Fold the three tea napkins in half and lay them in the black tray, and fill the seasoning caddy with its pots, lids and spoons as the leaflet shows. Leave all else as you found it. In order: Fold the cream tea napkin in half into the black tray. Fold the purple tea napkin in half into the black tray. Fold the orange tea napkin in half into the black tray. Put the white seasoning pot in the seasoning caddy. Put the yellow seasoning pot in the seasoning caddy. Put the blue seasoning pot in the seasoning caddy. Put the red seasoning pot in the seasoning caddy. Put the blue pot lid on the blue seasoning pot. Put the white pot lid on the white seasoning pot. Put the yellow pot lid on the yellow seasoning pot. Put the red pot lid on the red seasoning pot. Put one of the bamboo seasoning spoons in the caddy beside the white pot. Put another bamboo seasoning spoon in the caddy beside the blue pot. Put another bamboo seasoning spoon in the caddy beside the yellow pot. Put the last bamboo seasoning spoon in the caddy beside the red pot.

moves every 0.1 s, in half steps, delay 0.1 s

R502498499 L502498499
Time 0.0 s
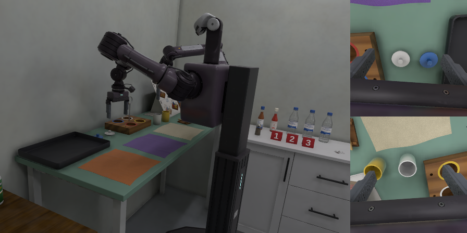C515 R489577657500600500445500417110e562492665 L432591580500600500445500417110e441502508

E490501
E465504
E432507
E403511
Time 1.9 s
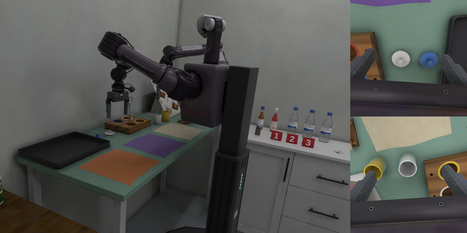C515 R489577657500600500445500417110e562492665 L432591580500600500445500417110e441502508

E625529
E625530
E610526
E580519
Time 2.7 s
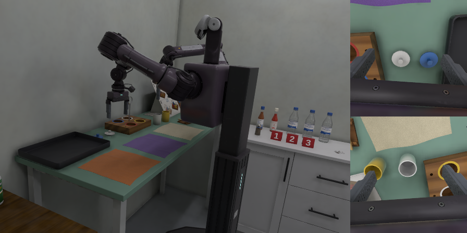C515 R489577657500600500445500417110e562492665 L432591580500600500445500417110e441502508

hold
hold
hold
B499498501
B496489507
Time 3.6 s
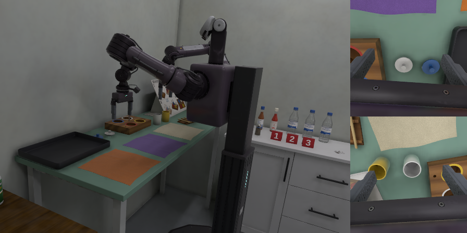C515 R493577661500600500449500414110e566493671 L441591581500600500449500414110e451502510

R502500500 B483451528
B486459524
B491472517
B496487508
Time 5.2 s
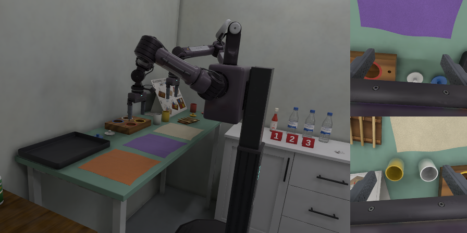C515 R502577670500600500457500410110e573492688 L456591586500600500457500410110e475502516

R505496507
R508494511502500502500
R511492517e510492497
R513490522502500502500e516488496
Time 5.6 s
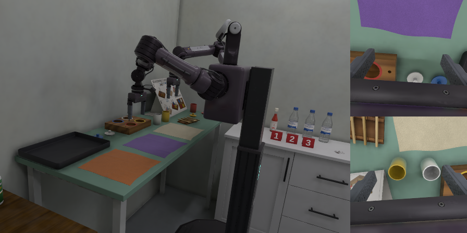C515 R503576672500600501457500410110e575492689 L456591586500600500457500410110e475502516

R516488526503500504500e518490497
R519486530503500504500e522492499
R521486533e524492498
R524486537503500504500e528492496
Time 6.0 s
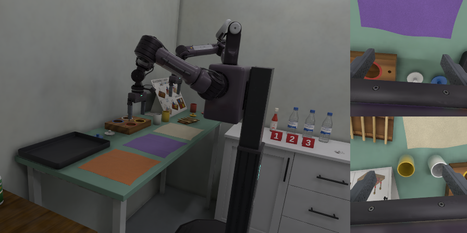C515 R506573678497600502457501410110e580490688 L456591586500600500457500410110e475502516

R528484538505498503500e534492497
R532484538503498504500e536492497
R534484539501500504500e540494496
R536486541501500506500e544498498
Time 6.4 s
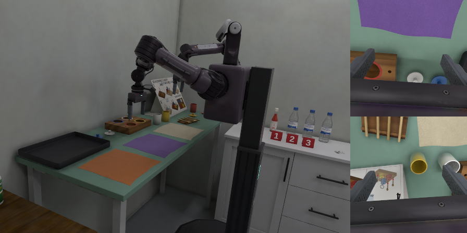C515 R512570687494600503458501409110e589489688 L456591586500600500457500410110e475502516

R540488541501500506500e546502497
R542492538499502506500e546504497
R544496536499502506500e548508499
R545498532499500506500e548514499
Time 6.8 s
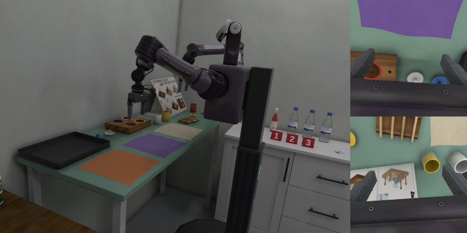C515 R521569697490599503457498410110e601490688 L457591586500600500457500410110e475502516

R546504528497500507500e550520499
R546510524495502507500e551524501
R541516518493502509500e547530503
R538522509493500509500e545536503
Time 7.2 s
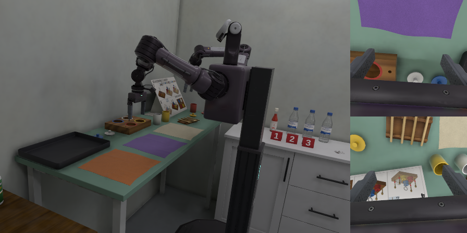C515 R530570703484599499457492410110e614495688 L457591586500600500457500410110e475502516

R532526499491496507500e539540504
R525530492491494507500
R518534485489492510500
R511536476489488510500e524554513
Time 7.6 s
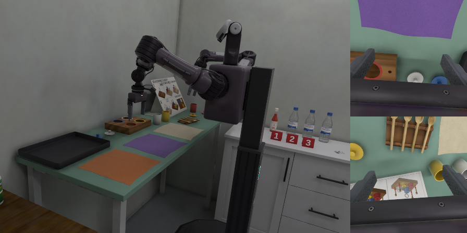C515 R536577703477597492461483409110e624504688 L457591586500600500457500410110e475502516

R503536467489486510500e516560516
R496536458489482510500e509562517
R489534453489478510500e501560518
R482532446492476511500e492558517
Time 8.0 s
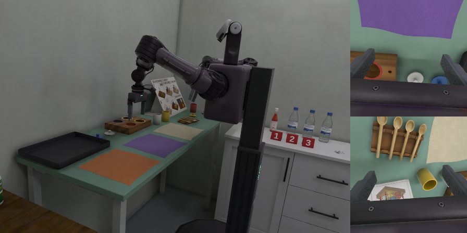C515 R536585696471594480474473407110e628516691 L457591586500600500457500410110e475502516

R477530441494474511500e485558518
R473526437493472509500e477554524
R472522435495468509500e467546523
R472518433497466510500e465538521
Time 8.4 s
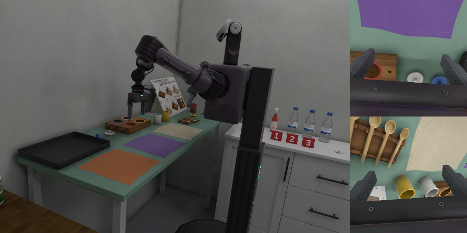C515 R530592683470590469496466406110e626527694 L457591586500600500457500410110e475502516

R474514433499466510500e460532520
R476510435503466508500e457526521
R479508438505464507500e454522519
R481508442505464507500e452512517 Le499502504
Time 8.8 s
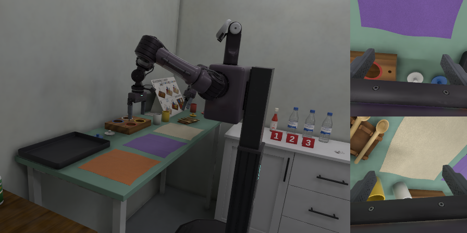C515 R524595669473588462524468408110e619534698 L457591586500600500457500410110e475502516

R488508445507464505500e452504515
R491504451511464504500e450494515
R496504458513464504500e451488511 Le499502504
R499504466515466504500e455484509
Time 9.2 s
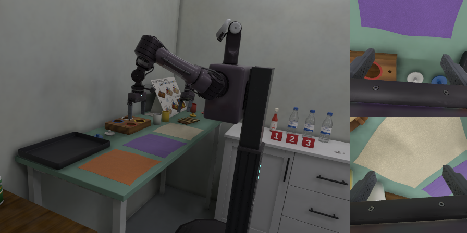C515 R522597658480590461549475417110e609535701 L456591586500600500457500410110e475502516

R502506473514468502500e457478508
R505506481514470502500e460474504
R506504487516472500500e462470506
R509504493516474500500e466468501
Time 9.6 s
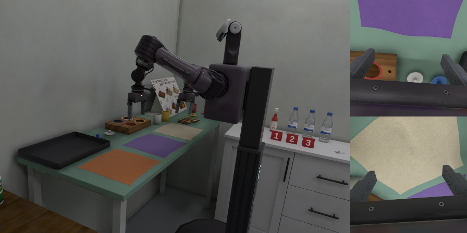C515 R522598654488594467568484429110e600530703 L456591586500600500457500410110e475502516

R510502501518476499500e469468498
R511502504518478499500e473466498
R513502508516480498500e475466496
R514502512516482498500e479468495
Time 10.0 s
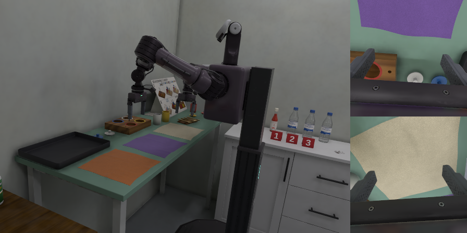C515 R524599654493597478580492441110e594523703 L456591586500600500457500410110e475502516

R512500514516484498500e479470493
R513498516514486498500e487468492
R511498517514488498500e487468492
R510498515512490498500e487472492
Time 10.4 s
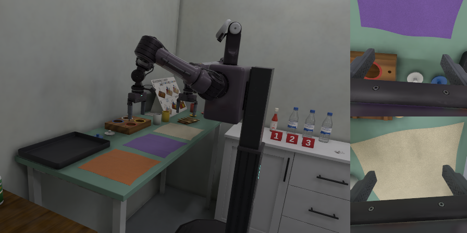C515 R526600658497599489587497450110e592517701 L456591586500600500457500410110e475502516

R510498515512492496500e489476496
R510496515510494497500e491480493
R510496511508494499500e493482493
R507496509506494499500e495484495
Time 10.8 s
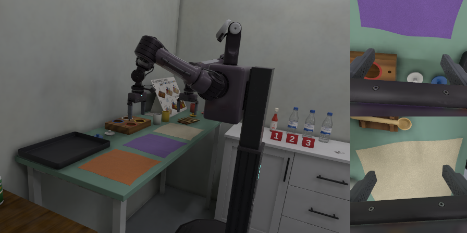C515 R528599662499600497589499455110e590512700 L456591586500600500457500410110e475502516

R505498507506496499500
R505498503
R502498500
hold
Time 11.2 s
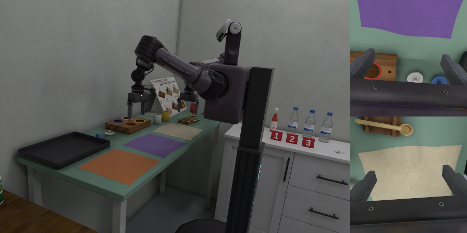C515 R529599663500600500590500457110e590509699 L456591586500600500457500410110e475502516

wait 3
R504498497
hold
R502496498
hold
hold
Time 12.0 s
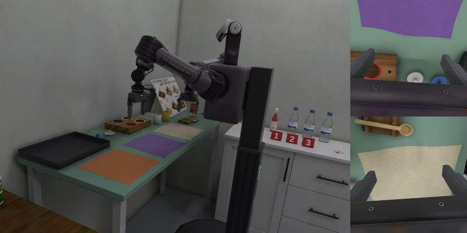C515 R529599663500600500590500457110e590510699 L456591586500600500457500410110e475502516

R502500498 L513498504500506500500
R502500498500500500494 L526498512500514500494
L541500520500522500500
R504502497500500500490 L550502525500528500490
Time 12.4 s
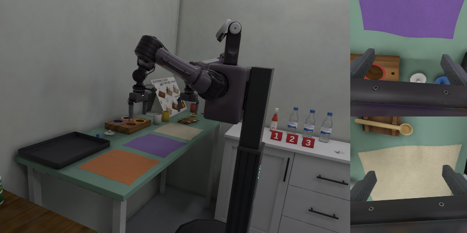C515 R529599663500600500590500457110e590509699 L459591587500600500452500412110e475502517

L553500529500530500500
R502504498500500500485 L550502527500532500485e502490530
R502506500 L548502525500532500500e504488530
R502506500502500500496 L546502524500530500496
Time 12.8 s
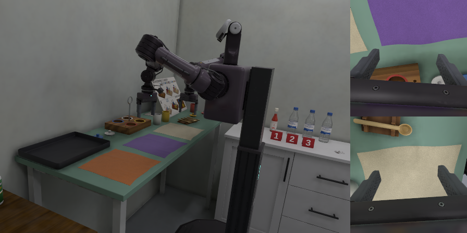C515 R529600663500600500590500457095e590510699 L470591593500600500434500425095e476500522

R502506498 L546504524502530500500
R501508496500500500496 L544506522502530500496
R502508498 L543506520500530500500
R502508498500500500496 L541506520500530500496
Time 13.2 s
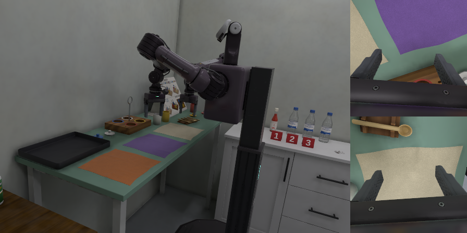C515 R529602663500600500590500457087e589510699 L480593599500600500418500443087e476499528

R502510498 L539508520500530500500
R502512498500500500496 L537508519500530500496
R502512498 L535508517500530500500e507494531
R502512498500500502495 L533510517500532500495e507494531
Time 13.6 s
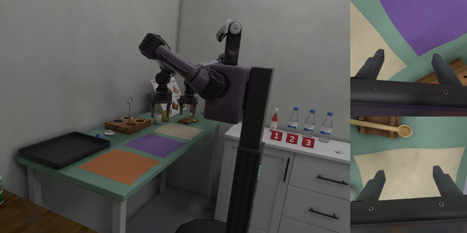C515 R530604663500600500590500457079e588511700 L488594604500600500407499463079e477499535

R502514498 L531512516500532500500e507498531
R502514498500500500496 L531512516502530500496
R500514498 L529512516502530500500
R500514498500500500496 L528514514500530500496
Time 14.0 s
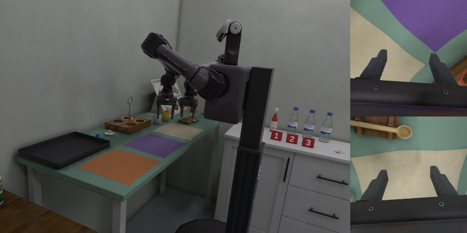C515 R530607663500600500590500457070e588512700 L495597608499600500401499486070e478498541

R502516498 L526516512500530500500
R502516498502500500496 L526516512500530500496
R502516498 L524518513500530500500
R502516498500500500496e495518505 L522520511500530500496
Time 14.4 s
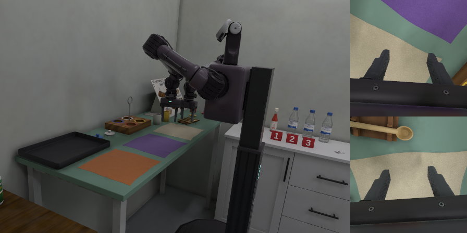C515 R529611663500600500590500457062e586513700 L501601612499600500400500509062e480499548

R502516498 L520528509500528500500
R502518498 L520540509502528500500e504514530
R502520498 L515554508502524500500e503522534
R502520498500500500497e492518503 L511562504500520500497e501530534
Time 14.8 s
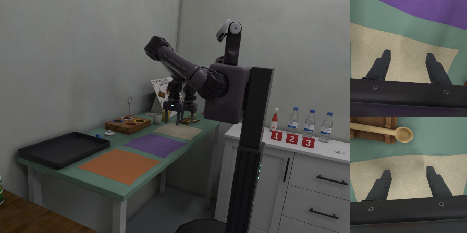C515 R530615663500600500590500457058e585516701 L505607615500600500405500531058e481501554

R502516498e497522505 L508552503500514500500
R500512500e499518504 L506536501500510500500
L504518499
hold
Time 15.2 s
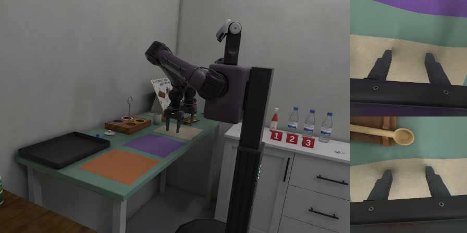C515 R530619663500600500590500457055e584520702 L507619616500600500409500542055e481506560

hold
hold
hold
hold
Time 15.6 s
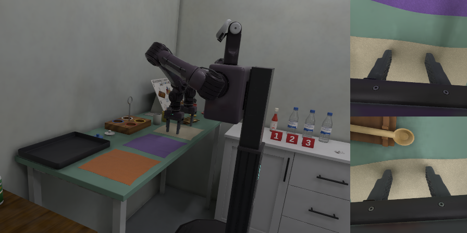C515 R530619663500600500590500457055e584520702 L507620616500600500410500543055e481507561

L501498496
L501496496
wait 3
R502500498 L502502498
R502502498 L502504498
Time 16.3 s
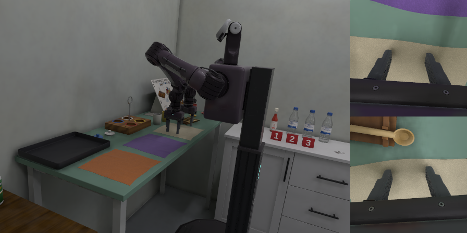C515 R530619663500600500590500457055e584520702 L507619616500600500410500543055e481507560

R502504498 L501504496
R502504498 L501504496
R501504496 L500506498
L500506498
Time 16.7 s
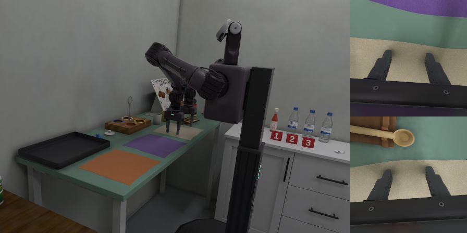C515 R530620663500600500590500457055e584521702 L507620616500600500410500543055e481507561

R502500498 L502504498
R500500498 L502504498
R502502498 L500504498
L500504498
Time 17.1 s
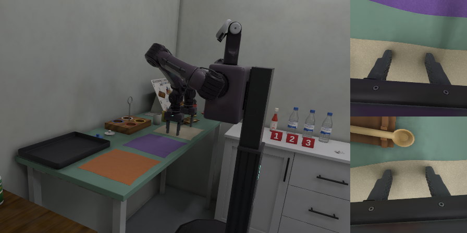C515 R530621663500600500590500457055e584521702 L507622616500600500410500543055e481508561

L502504498
R500500498 L502506498
R500502498
R500504498
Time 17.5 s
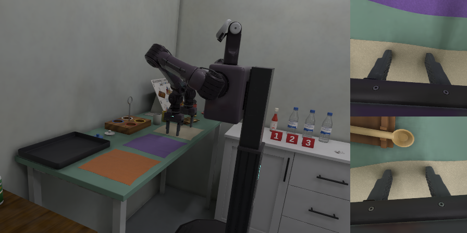C515 R530622663500600500590500457055e584521702 L507622616500600500410500543055e481509562

R500504498
R502504498
R502504498500500500495 L501504496502500500495
hold
